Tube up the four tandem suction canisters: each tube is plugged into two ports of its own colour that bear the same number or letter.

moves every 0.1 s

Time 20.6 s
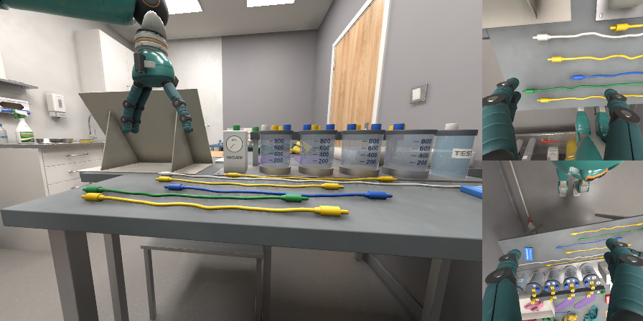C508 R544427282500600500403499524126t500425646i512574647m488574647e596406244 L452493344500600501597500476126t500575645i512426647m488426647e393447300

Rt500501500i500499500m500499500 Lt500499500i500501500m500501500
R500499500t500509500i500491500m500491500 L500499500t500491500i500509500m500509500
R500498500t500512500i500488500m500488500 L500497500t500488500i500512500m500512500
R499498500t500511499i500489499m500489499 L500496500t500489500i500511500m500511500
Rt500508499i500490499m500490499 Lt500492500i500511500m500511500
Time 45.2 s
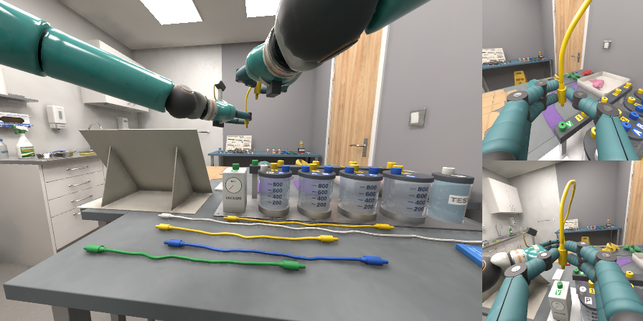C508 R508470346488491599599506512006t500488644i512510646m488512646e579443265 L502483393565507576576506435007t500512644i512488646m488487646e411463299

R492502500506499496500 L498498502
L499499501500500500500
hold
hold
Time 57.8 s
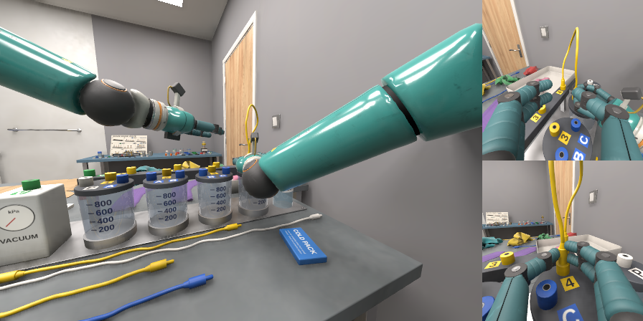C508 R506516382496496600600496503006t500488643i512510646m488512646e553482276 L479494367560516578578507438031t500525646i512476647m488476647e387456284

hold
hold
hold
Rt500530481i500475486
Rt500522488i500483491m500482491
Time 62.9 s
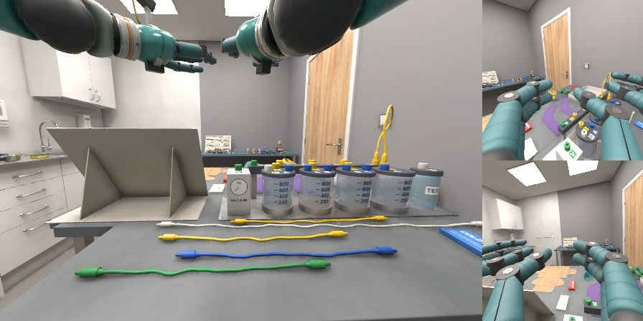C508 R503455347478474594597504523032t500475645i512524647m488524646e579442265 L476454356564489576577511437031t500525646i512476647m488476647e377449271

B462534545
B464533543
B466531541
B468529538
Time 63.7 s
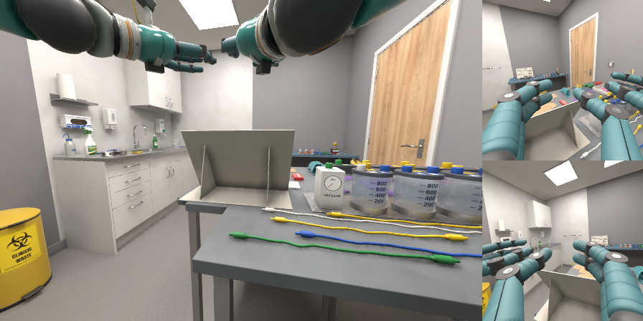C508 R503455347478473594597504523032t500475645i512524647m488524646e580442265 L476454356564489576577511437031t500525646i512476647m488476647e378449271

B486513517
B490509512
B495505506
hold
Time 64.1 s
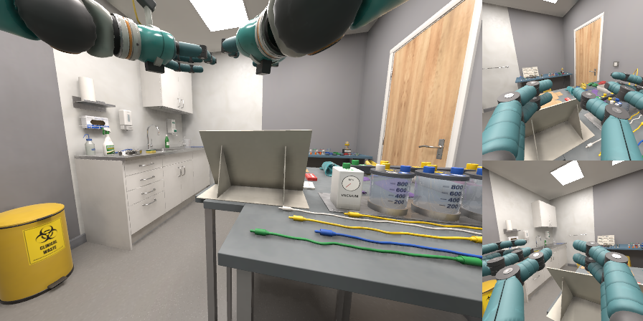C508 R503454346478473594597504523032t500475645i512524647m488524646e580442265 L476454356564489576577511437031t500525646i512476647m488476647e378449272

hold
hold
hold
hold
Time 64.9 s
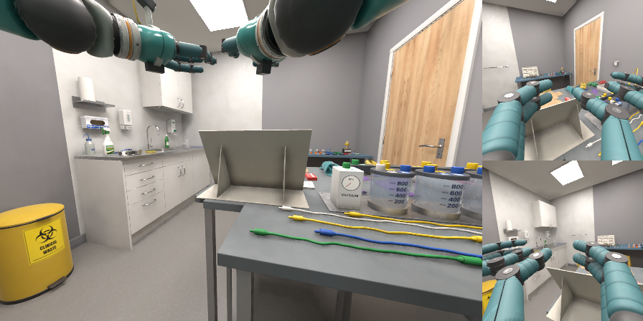C508 R503455346478474594597504524033t500474645i512524647m488524646e580442265 L476455356565490575576511436031t500525646i512476647m488476647e377449271

R511512497498502500500t500497500i500503500 L504509499495506504500
R515517496497502499500 L507513499493509506500
R520523495496502499500 L509517500490511508500
R524526494496503499500 L510519500488513509500
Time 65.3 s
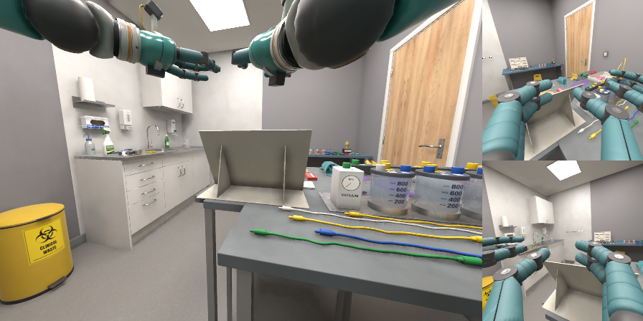C508 R510462345481478596598504520039t500472645i512527647m488527647e584444263 L479460355574504567567509426031t500525646i512476647m488476647e378448271

R524528493495503499500 L511521500487514509500
R524527493495503500500 L511521500487515509500
R524527494496503500500 L511520500488515509500
R524528494496503499500 L510521501487515509500
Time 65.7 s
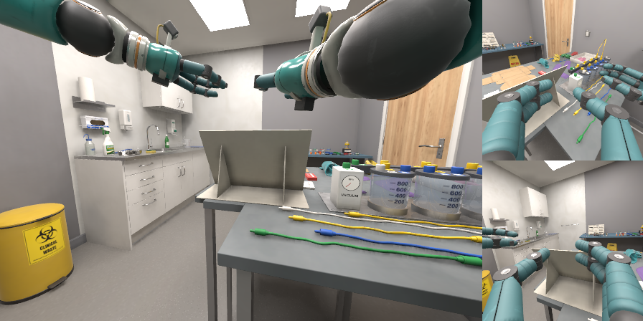C508 R520475342485485598599504516039t500472645i512527647m488527647e591449262 L484470355585525547548502412031t500525646i512476647m488476647e382447276

R524527494495503499500 L511522500487514509500
R523526494495503499500 L511522499489514509500
R521523494496503499500 L511523498492514511500
R519522494496503499500 L511524497495513514500
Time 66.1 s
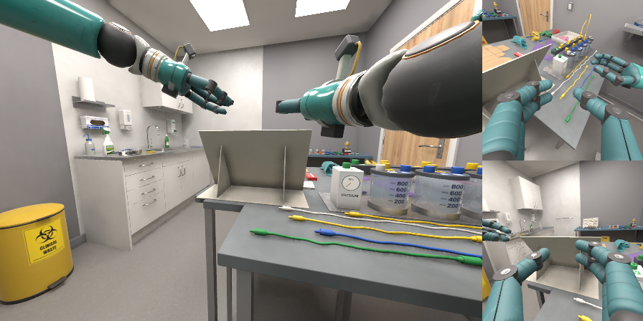C508 R531486339489492599599504511039t500472645i512527647m488527647e597453259 L489480354587544522529492404031t500525646i512476647m488476647e391447284

R517519496497502500500 L510524496497512516500
R516518496497502500500 L509524495499512517500e528491514
R514516496497502499500 L510524495501511518500
R513515496 L510524495502510519500
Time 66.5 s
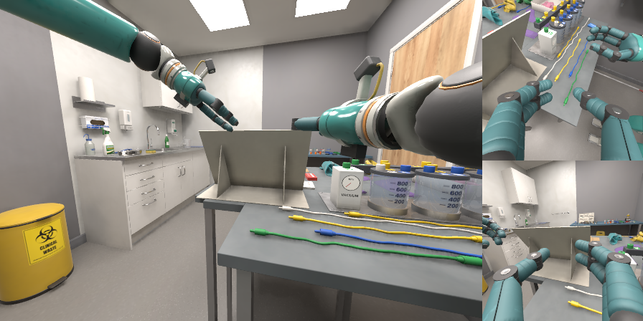C508 R538494337492496600600503508039t500472645i512527647m488527647e601456257 L493491352576565507513496401031t500525646i512476647m488476647e403444290

R512514497498501500500 L510526495501510519500
R512514497497502500500e504502497 L512527495501510520500
R512513497497502500500e503501498 L513528495502509520500
R512513497498501499500 L514530495502509520500
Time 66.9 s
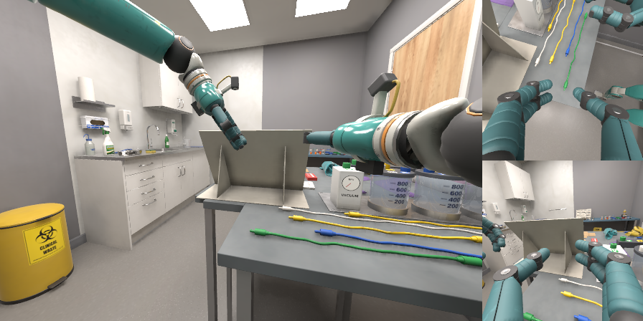C508 R543500336495500600600503505039t500472645i512527647m488527647e603457256 L498504349553584499498499400031t500525646i512476647m488476647e418441295

R512514497498501499500 L515533494502508520500
R512513497498502500500 L517533494502508520500e548500506
R512514497497502500500 L517536493502508520500e551504504
R514516496497502500500 L518538493503508519500e550510503
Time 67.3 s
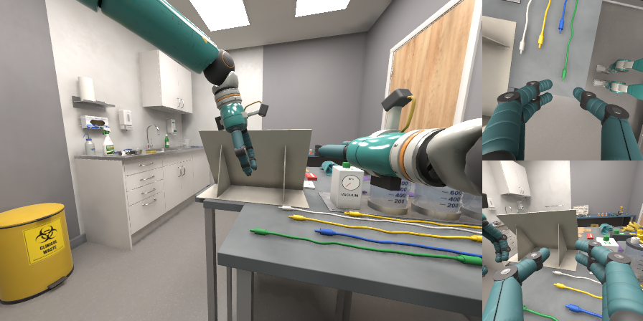C508 R548506335497503600600503503039t500472645i512527647m488527647e606459254 L504519347525597496486499401031t500525646i512476647m488476647e439442298

R517518496497502499500 L517539494504507517500e548515501
R520524495496502499500 L516540494503506516500e545519500
R527530493495503499500 L512532495503505511500e534517499
R532538491494504499500 L507528496502503507500e520516500
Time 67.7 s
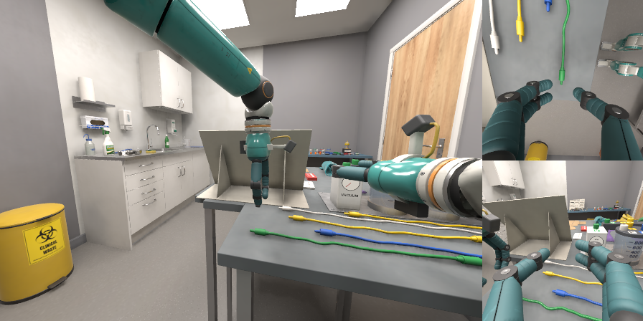C508 R558518332501510600600502499039t500472645i512527647m488527647e609463251 L510536344502600498477499403031t500525646i512476647m488476647e457450299

R531533492495504499500 L504514500e509508500
R526532492494504499500 L500513499
R518520495496503499500 L500507500
R510511497 L500502501
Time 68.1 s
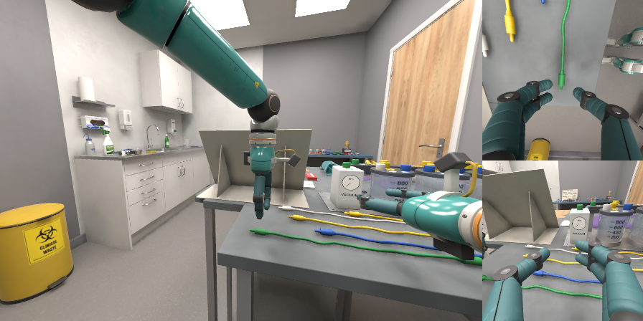C508 R569530329506516598600500494039t500472645i512527647m488527647e613468248 L511541344500600500476500403031t500525646i512476647m488476647e460453299

R505506499499501500500 L500502500
hold
hold
hold
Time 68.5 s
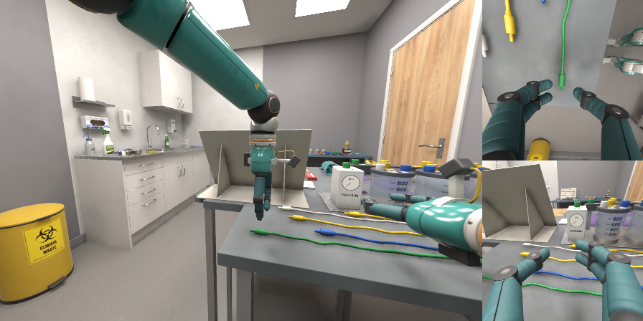C508 R571532329507517598600500493039t500472645i512527647m488527647e614468248 L511542344500600500476500403031t500525646i512476647m488476647e460453299

L500504500t500499500i500501500m500501500
L501509501t500492497i500506498m500507498
L502516502t500497500i500503500m500504500
L502521502t500493499i500505499m500505499
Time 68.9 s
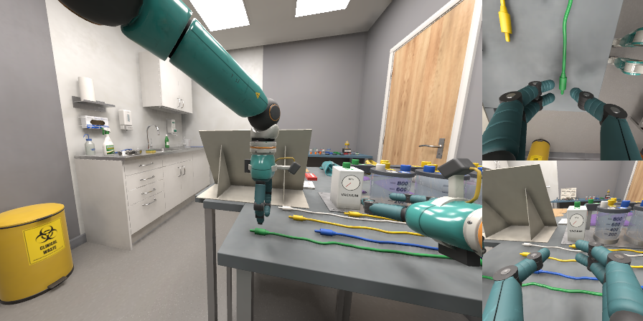C508 R571532329507517598600500493039t500472645i512527647m488527647e614468248 L512547344500600500476500403023t500520645i512480646m488481646e461456299

L502522501t500484494i500512496m500512496
L501519500t500498500i500502500m500503500
L501515500t500505502i500497501m500497501
L500513500i500495503
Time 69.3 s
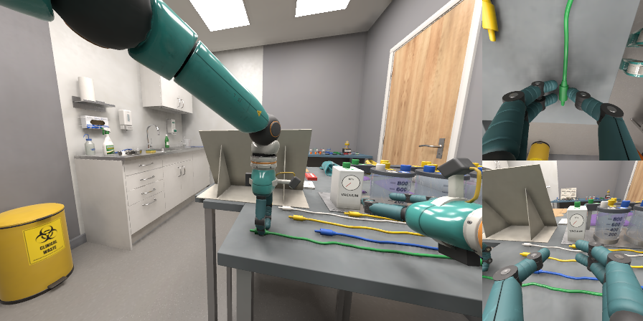C508 R571532329507517598600500493039t500472645i512527647m488527647e614468248 L512555345500600500476500403016t500517644i512483646m488484646e462463300

L500510500m500496501
L500508500i500499501
R500501500 L500509500t500497501i500504501m500503501
hold
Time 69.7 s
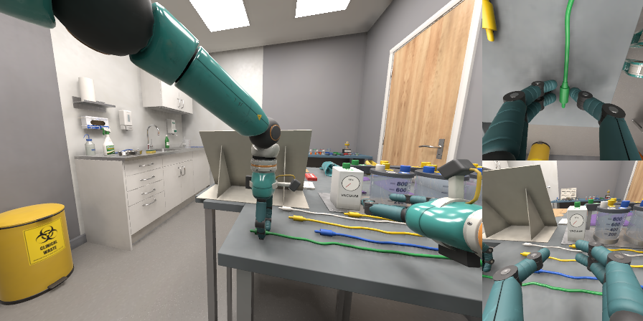C508 R571532329507517598600500493039t500472645i512527647m488527647e614469248 L512555345500600500476500403018t500519645i512484646m488483646e463464300

Lm500504501
Lt500495500i500505500m500505500
Lt500495500i500505500m500505500
Lt500495500i500505500m500505500
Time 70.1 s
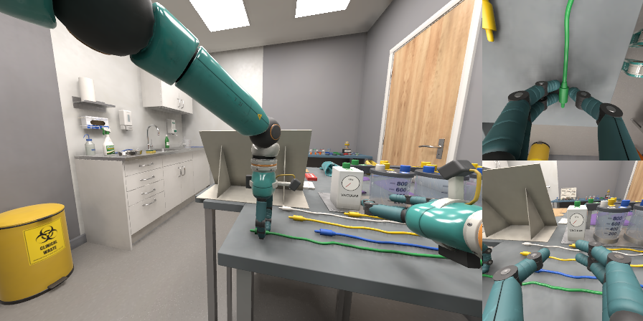C508 R571532329507517598600500493039t500472645i512527647m488527647e614469248 L512555345500600500476500403012t500517646i512489647m488487647e463464300

Lt500499500i500505500m500505500
Lt500494497i500504498m500504498
Lt500483492i500512494m500512494
Lt500472486i500519490m500519490
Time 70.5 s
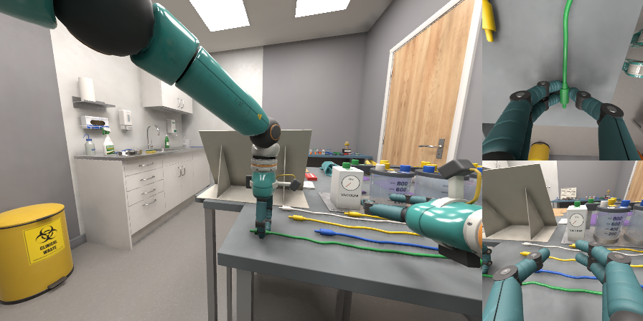C508 R571532329507517598600500493039t500472645i512527647m488527647e614469248 L512555345500600500476500403008t500516644i512492645m488490645e463464300

Lt500471485i500520490m500520490
hold
Lt500473486
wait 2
R501501501500499500500 L499505500
R502502501 L499501500
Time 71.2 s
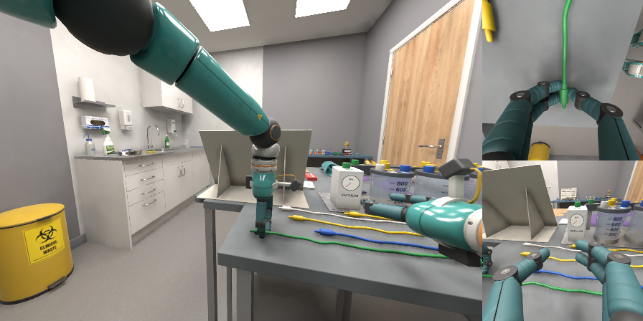C508 R571532329506517598600500493039t500472645i512527647m488527647e614469248 L512555345500600500476500403007t500515644i512492645m488490645e463464300

R503503500500498500500 L499492500
R504503499500497500500 L500481501
R505504499500497500500 L505466504502500495500e494476497
R505507499500497500500 L511457508504500491500
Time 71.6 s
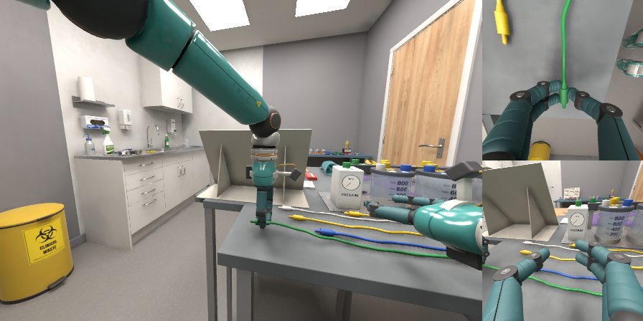C508 R572533329503517598600500497039t500472645i512527647m488527647e615469246 L513547345503600501476502403006t500515644i512491646m488490646e461458300

R505506499500497500500 L515453514507500487500
R504506499500497500500 L518455515507500484500
R503504500 L520452517508500483500
R502504499500498500500 L521451517508500483500
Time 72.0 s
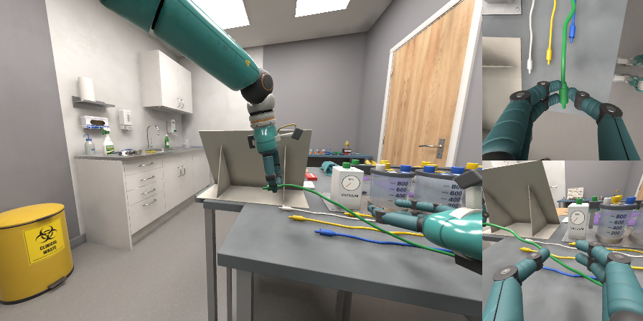C508 R574535328499517599600500501039t500472645i512527647m488527647e617470244 L521526352525596512478518404006t500515644i512491646m488490646e453448299

R502504499 L521450517508500482500e486485497
R503504499500499500500 L521451517508500482500
R503504500500498500500 L521451518509500482500
R503505500500498500500 L520453517508500483500
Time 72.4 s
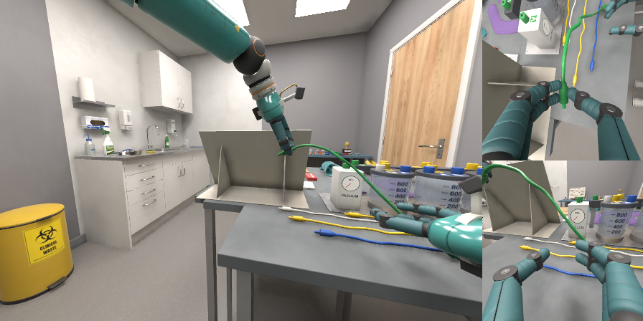C508 R575537328497517599600500504039t500472645i512527647m488527647e617471243 L531504360549584524485535408006t500515644i512491646m488490646e447443297

R504504499500498500500 L518451515507500485500
R505504499500497500500 L515450513506500488500
R505505499500497500500 L509451508504500492500
R504505499500497500500 L504455503e506486493
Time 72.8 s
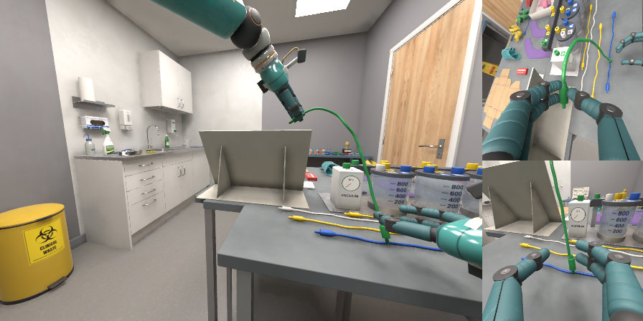C508 R577538328493516598600500507039t500472645i512527647m488527647e619471241 L538481366563571531492545411007t500515644i512491646m488490646e447440297

R503505499 L501461501
R503503499501498501500 L501469499
R502501500 L500478500
R501501500500499500500 L500488500
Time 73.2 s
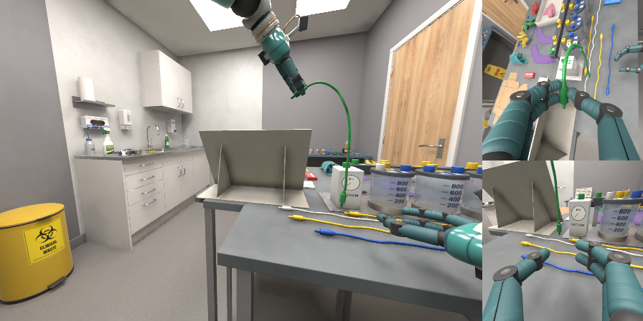C508 R578539328490515598599500510039t500472645i512527647m488527647e620472240 L538466366563571531493545411006t500515644i512491646m488490646e450435294

L500496500
hold
hold
hold
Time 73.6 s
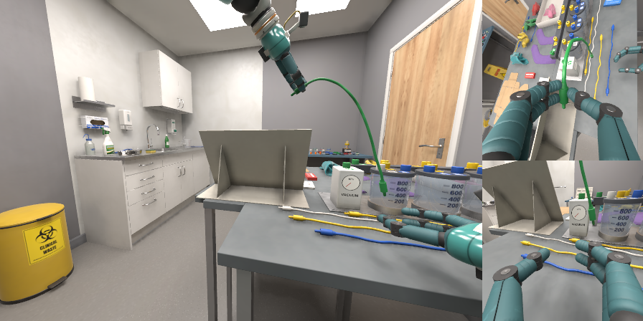C508 R578539328489516598599500511039t500472645i512527647m488527647e620472240 L538465366563571531493545411006t500515644i512491646m488490646e450435294

hold
L500501501
R500501500
hold
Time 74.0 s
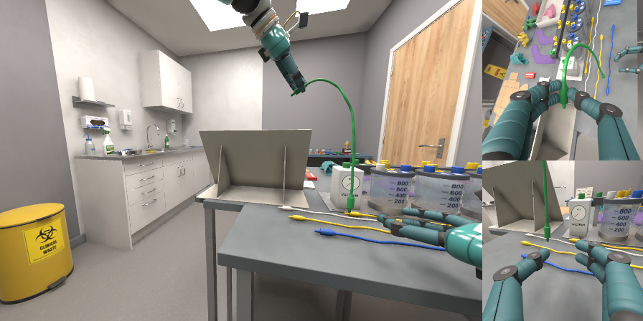C508 R578539328489516598599500511039t500472645i512527647m488527647e620472240 L538465366563571531493545411007t500515644i512491646m488490646e451435294

L500501500
hold
hold
hold
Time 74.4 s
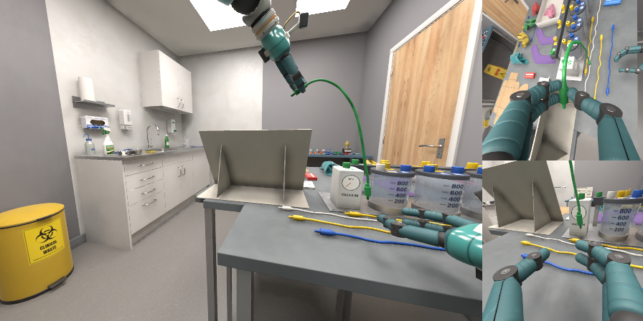C508 R578539328489516598599500511039t500472645i512527647m488527647e620472240 L538466366563571531493545411006t500515644i512491646m488490646e451435294

hold
hold
hold
hold
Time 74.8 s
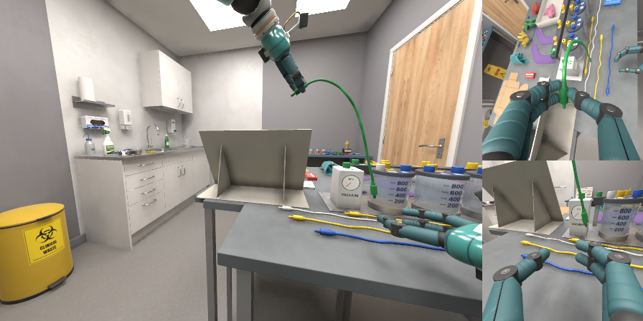C508 R578539328489516598599500511039t500472645i512527647m488527647e620472240 L538466366563571531493545411006t500515644i512491646m488490646e451435294

hold
hold
hold
hold
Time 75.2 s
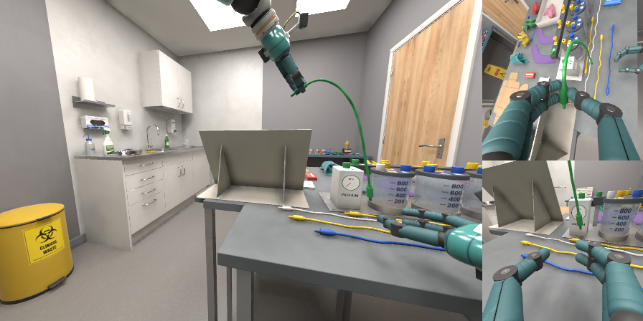C508 R578539328489516598599500511039t500472645i512527647m488527647e620472240 L538466366563571531493545411007t500515644i512491646m488490646e451435294

hold
hold
hold
hold
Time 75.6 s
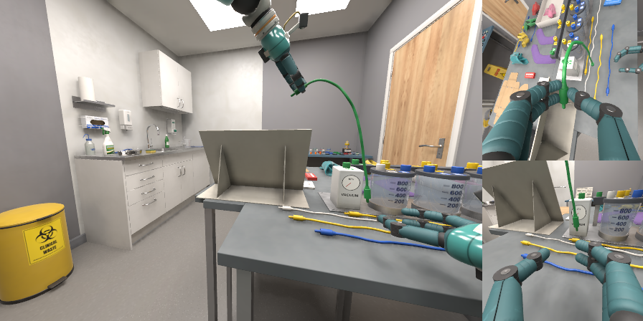C508 R578539328489516598599500511039t500472645i512527647m488527647e620472240 L538466366563571531493545411007t500515644i512491646m488490646e451435294

hold
hold
hold
hold
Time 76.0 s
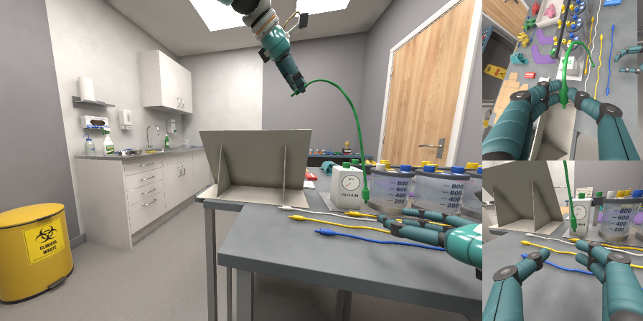C508 R578539328489516598599500511039t500472645i512527647m488527647e620472240 L538466366563571531493545411007t500515644i512491646m488490646e451435294

hold
hold
hold
hold
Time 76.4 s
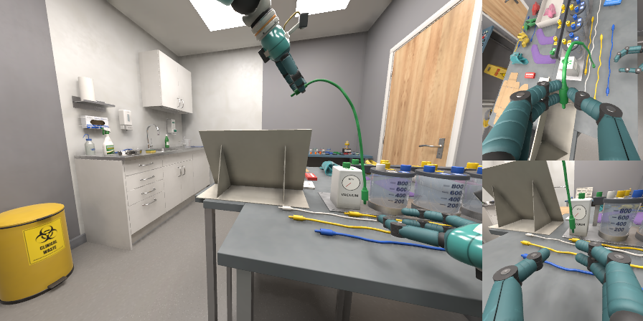C508 R578539328489516598599500511039t500472645i512527647m488527647e620472240 L538466366563571531493545411007t500515644i512491646m488490646e451435294

hold
hold
hold
hold
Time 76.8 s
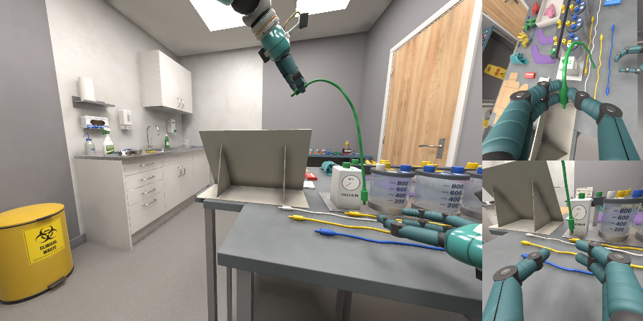C508 R578539328489516598599500511039t500472645i512527647m488527647e620472240 L538466366563571531493545411007t500515644i512491646m488490646e451435294

hold
hold
hold
R501498506500500499500
R503496512500500498500
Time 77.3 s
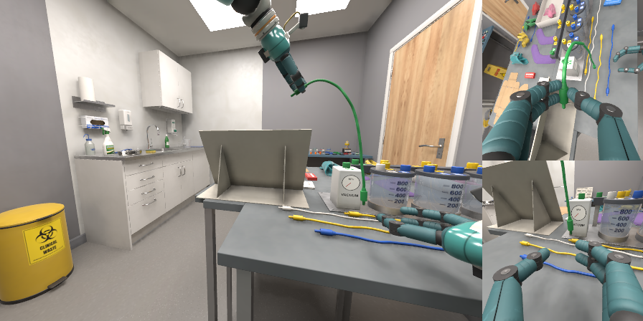C508 R579539329489516598599499511039t500472645i512527647m488527647e620472240 L538466366563571531493545411007t500515644i512491646m488490646e451435294

R505494522500500497500
R507493529500500496500e490493512
R507492533500500495500
R507492533500500495500
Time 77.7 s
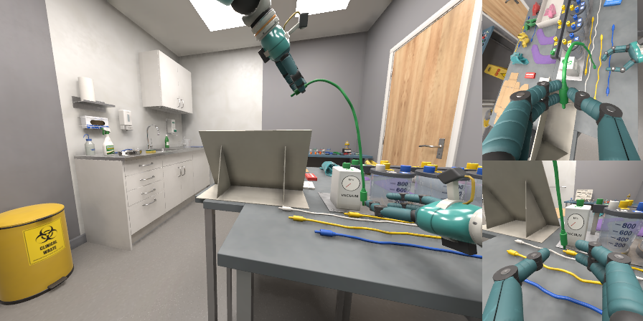C508 R581536342490516598599493511039t500472645i512527647m488527647e616470245 L538466366563571531493545411006t500515644i512491646m488490646e451435294

R504498528499500497500t500505499i500496499m500496499
R501499525t500503500i500497500m500497500
R499501519500501499500t500505499i500496499m500496499
R499502513t500515495i500488497m500489497
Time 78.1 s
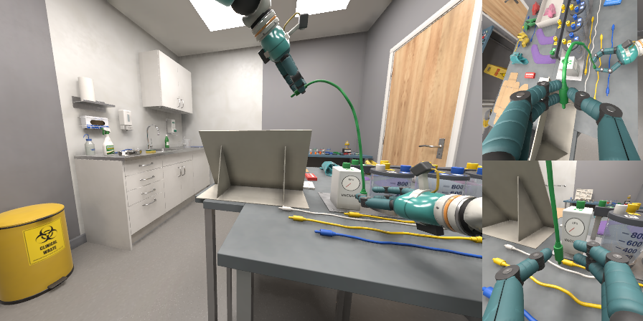C508 R582536352491517598599490510030t500476645i512523646m488524646e612471250 L538466366563571531493545411006t500515644i512491646m488490646e451435294

R499501507t500504500i500497500m500498500
Rt500511497i500491498m500491498
Rt500493503i500504502m500503502
hold
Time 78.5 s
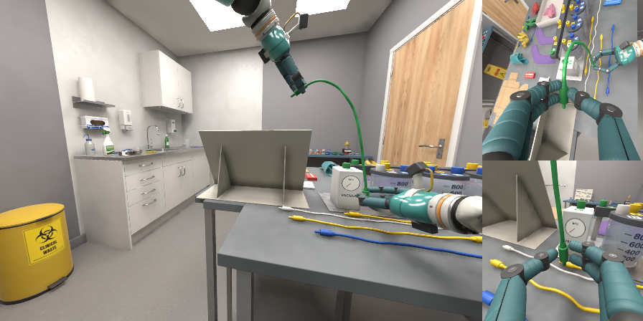C508 R582536353491517598599490510019t500482644i512518646m488519645e611471251 L538466366563571531493545411006t500515644i512491646m488490646e451435294

Rm500505502
hold
hold
Ri500501500
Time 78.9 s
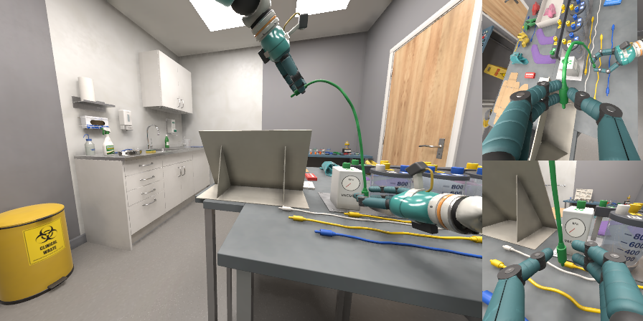C508 R582536353491517598599490510028t500477646i512522647m488522647e611471251 L538466366563571531493545411006t500515644i512491646m488490646e451435294

hold
Rt500501500i500499500m500499500
R502499499t500509497i500493498m500494498
R503499498501500499500t500505500i500496500m500496500
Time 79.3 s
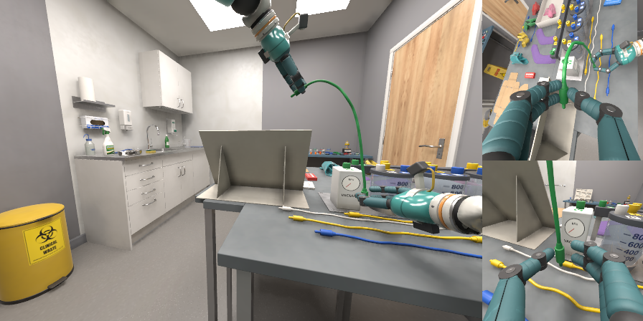C508 R582536353492517598599490510021t500481644i512519646m488519646e611471250 L538466366563571531493545411006t500515644i512491646m488490646e451435294

R502499499t500504500i500496500m500496500
Rt500502501i500497501m500497501
Rt500504500i500496500m500496500
Rt500504500i500495500m500495500
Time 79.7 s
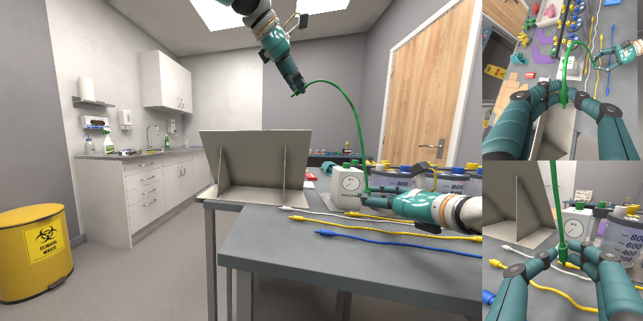C508 R583536353492516598599489510013t500485645i512515647m488515647e611471250 L538466366563571531493545411006t500515644i512491646m488490646e451435294

Rt500504500i500495500m500495500
Rt500501500i500499500m500499500
Rt500511495i500492496m500492496
Rt500522488i500484492m500484492
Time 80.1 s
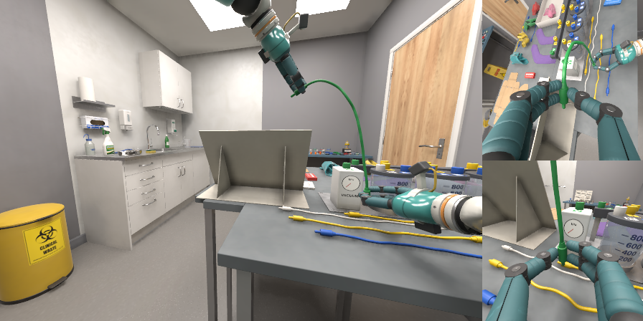C508 R583536353492516598599489510010t500486645i512513646m488513646e611471250 L538466366563571531493545411006t500515644i512491646m488490646e451435294

Rt500528484i500479490m500479490
hold
Ri500479490
Rt500525486
Rt500520490i500483493m500484493
Rt500518492i500485494m500486495
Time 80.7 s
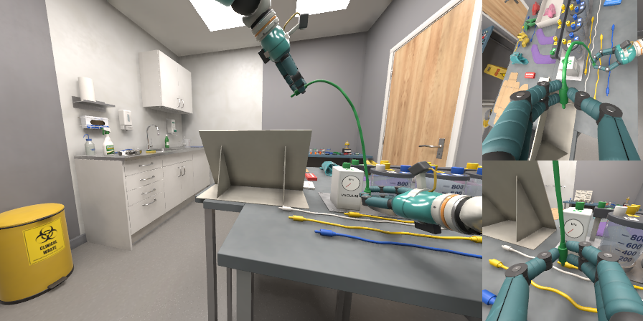C508 R583536353492516598599489510008t500488644i512513646m488513646e611471250 L538466366563571531493545411006t500515644i512491646m488490646e451435294

Rm500486494 L500500500500500499500
R500499501t500518491 L500501500499500497500
R500497501 L501503499498500494500
R500495503501502500500 L502506499497501490500
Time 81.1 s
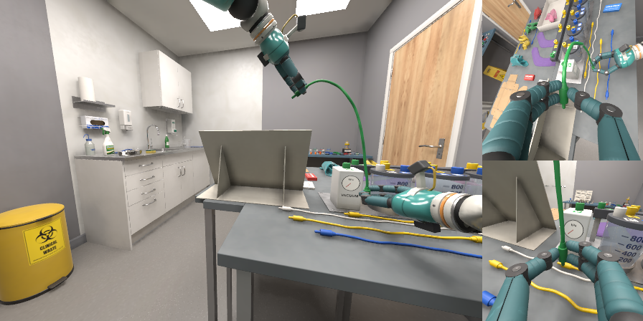C508 R583535353492516598599489510008t500487645i512513646m488513646e611471250 L538467365568567529495544410006t500515644i512491646m488490646e448436295

R500493504501503501500 L502509498495500486500
R499492505500503501500 L503513497493498481500
R500489506500504501500 L504513496491495478500
R500488507501505501500 L505515495490492478500
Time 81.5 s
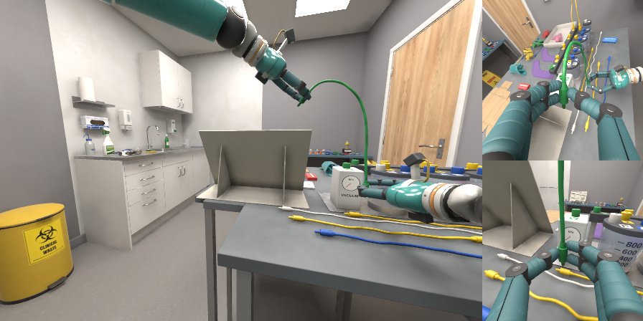C508 R583531355497515599599491504008t500487645i512513646m488513646e610469251 L540472364583549527511533406006t500515644i512491646m488490646e438444299

R500487508501505501500 L506515494489489480500
R502484508501505502500 L506516493490485484500
R504480510501505502500 L505516492493483487500
R505474513500504502500 L504516491497486487500
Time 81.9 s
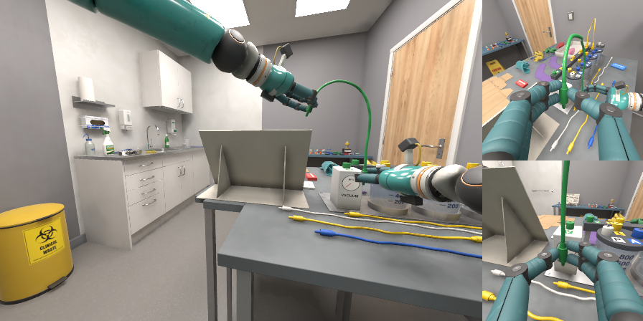C508 R584523359504514599600493497008t500487645i512513646m488513646e608466253 L543478361586532541538515409006t500515644i512491646m488490646e432444298

R505472517500503503500 L503518490500489485500
R501474522 L501520488502490483500e498514505
R495478524 L501521486502490483500e499521508
R494480525500500501500 L501520485502488485500e507519507
